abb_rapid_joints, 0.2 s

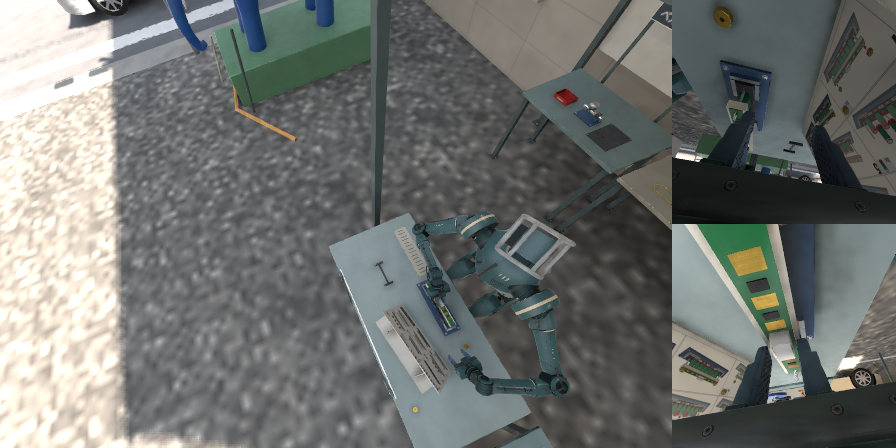R joints 45 31 -63 122 66 -72 -15, 340 27 101, 1 61 -79, -100 0 -1, 28. L joints 38 68 -35 102 109 -83 -65, 420 279 155, 0 -61 -79, 100 0 -1, 60. Torso joints 394. Base. Camera 812 148 1743, -7 -45 -89, -92 37 -12
T_ROB_R: MoveAbsJ [45.0,31.2,-62.8,121.6,65.7,-71.8,-14.7], vmax, fine, tool0;
T_ROB_R: g_MoveTo 28.0;
T_ROB_L: MoveAbsJ [37.9,67.8,-34.5,102.3,108.5,-82.8,-64.9], vmax, fine, tool0;
T_ROB_L: g_MoveTo 59.6;
Set_torso [394.4];
Set_base [0.0,0.0,0.0];

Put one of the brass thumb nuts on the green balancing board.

T_ROB_R: MoveAbsJ [45.5,31.4,-62.4,122.1,66.2,-72.2,-14.4], vmax, fine, tool0;
